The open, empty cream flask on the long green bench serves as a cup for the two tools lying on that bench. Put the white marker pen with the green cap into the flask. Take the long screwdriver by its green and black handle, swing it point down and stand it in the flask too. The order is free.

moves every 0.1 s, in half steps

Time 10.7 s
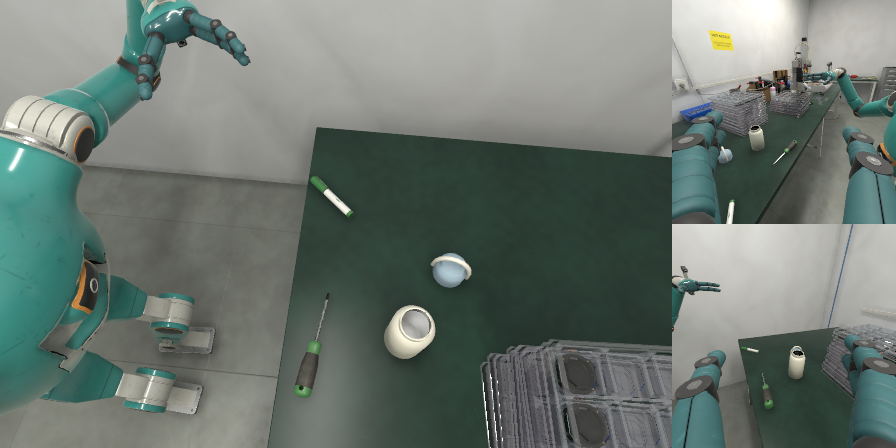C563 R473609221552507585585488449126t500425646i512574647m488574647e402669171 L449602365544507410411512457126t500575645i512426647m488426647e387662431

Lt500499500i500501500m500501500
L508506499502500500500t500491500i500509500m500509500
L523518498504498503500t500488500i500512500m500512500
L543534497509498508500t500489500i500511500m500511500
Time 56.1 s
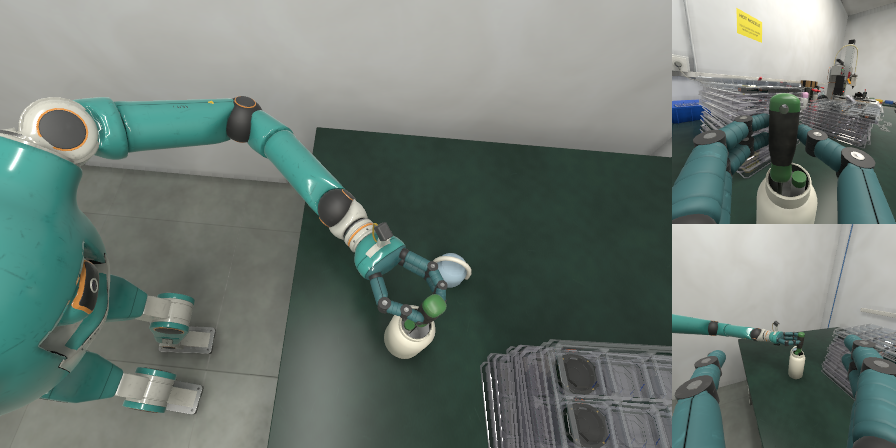C563 R473609221552507585585488449126t500425646i512574647m488574647e402669171 L536649291558490419419499442025t500521645i512478646m488479646e453659394

L500526500
L498526500
L498520500
L500512500
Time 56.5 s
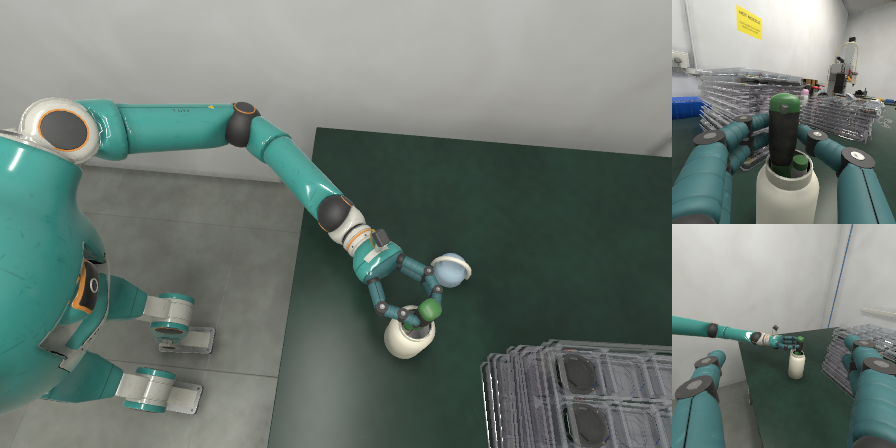C563 R473609221552507585585488449126t500425646i512574647m488574647e402669171 L536654291558490419419499442025t500521645i512478646m488479646e452662393

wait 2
Lt500478491i500518494m500519494
Lt500492497i500506498m500507498
Lt500501500i500499500m500499500
Lt500502500i500498500m500498500
Lt500503500i500497500m500497500
Lt500503500i500496500m500496500
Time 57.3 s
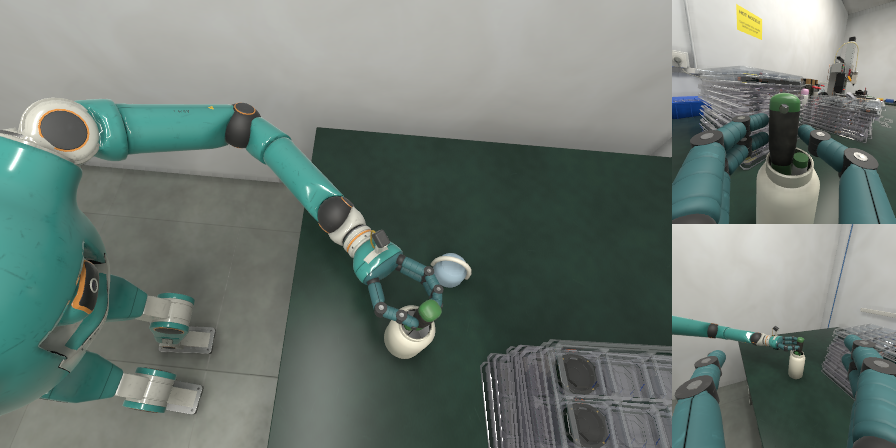C563 R473609221552507585585488449126t500425646i512574647m488574647e402669171 L536655291558490419419499442032t500524645i512475646m488475646e452662393

Lt500511500i500490500m500490500
Li500492500
hold
hold
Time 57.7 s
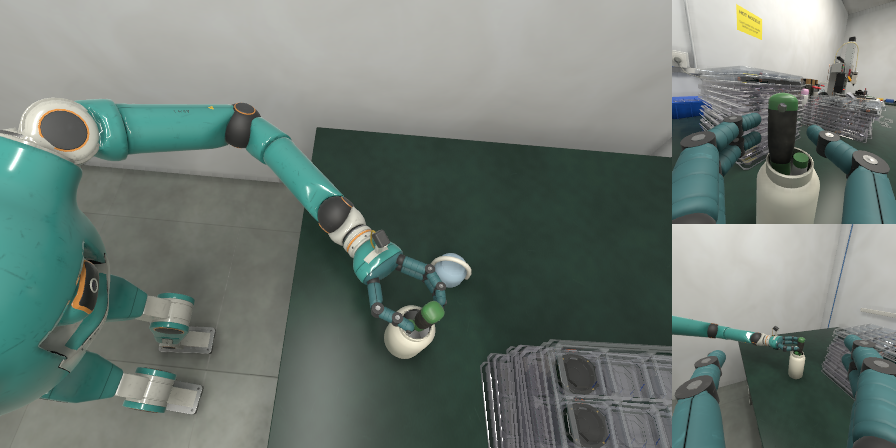C563 R473609221552507585585488449126t500425646i512574647m488574647e402669171 L536655291558490419419499442050t500534645i512467646m488467647e452662393

L498500502
L490496512
L481486529
L467464547
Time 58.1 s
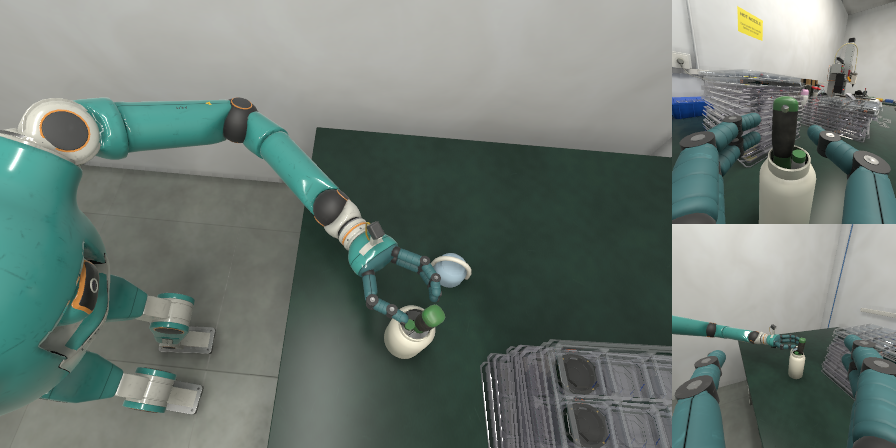C563 R473609221552507585585488449126t500425646i512574647m488574647e402669171 L533653295558490419419499442051t500535645i512467646m488466647e450661396

L460446556
L463434550
L471434538
L481448525
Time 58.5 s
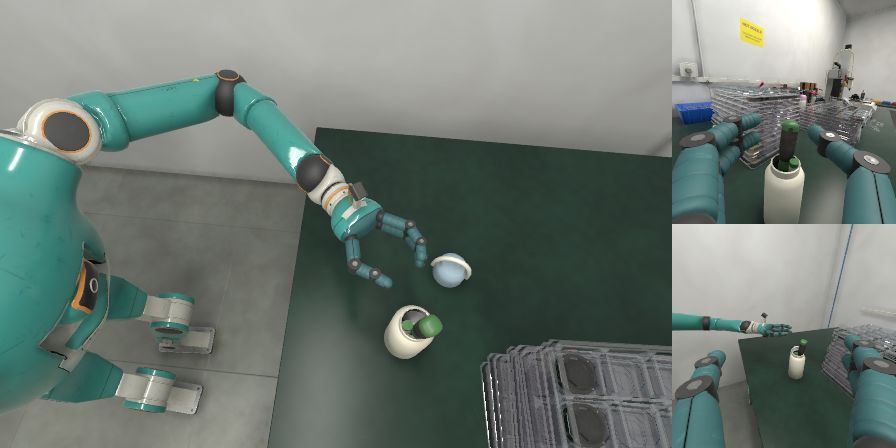C563 R473609221552507585585488449126t500425646i512574647m488574647e402669171 L526640305558490419419499442051t500535645i512467646m488466647e444654408

L491464515
L497482506
hold
hold
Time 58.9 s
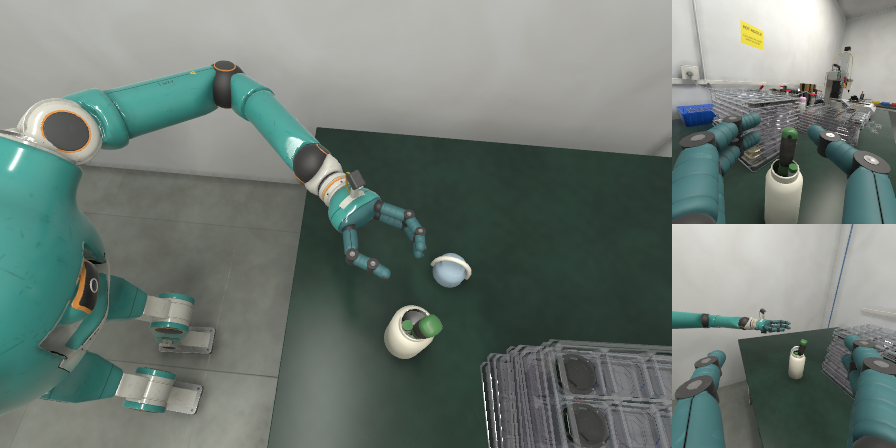C563 R473609221552507585585488449126t500425646i512574647m488574647e402669171 L525637306558490419419499442051t500535645i512467646m488466647e444650411

hold
hold
hold
hold
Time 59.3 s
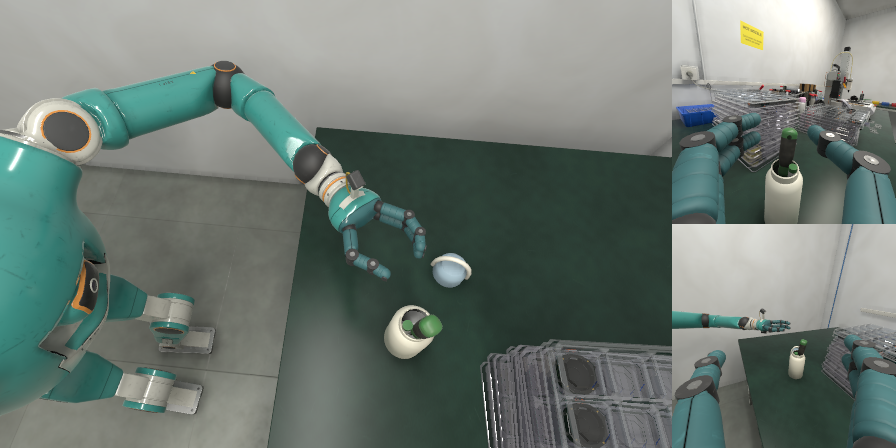C563 R473609221552507585585488449126t500425646i512574647m488574647e402669171 L525637306558490419419499442051t500535645i512467646m488466647e444650410

hold
hold
hold
hold
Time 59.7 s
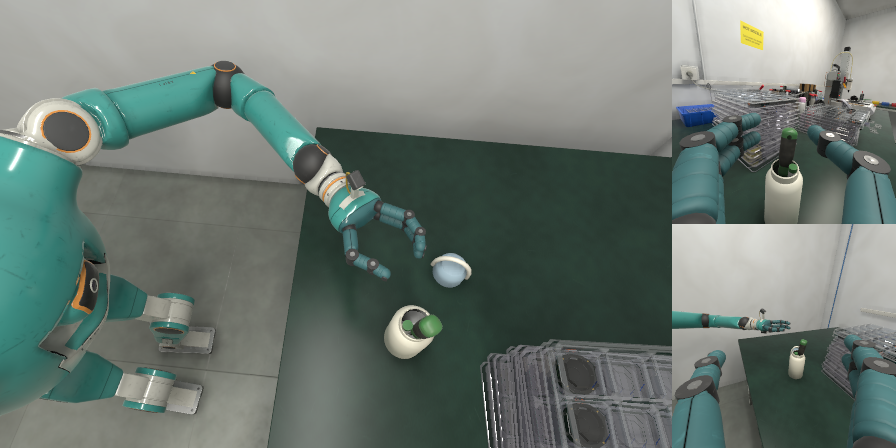C563 R473609221552507585585488449126t500425646i512574647m488574647e402669171 L525637306558490419419499442051t500535645i512467646m488466647e444650410

done
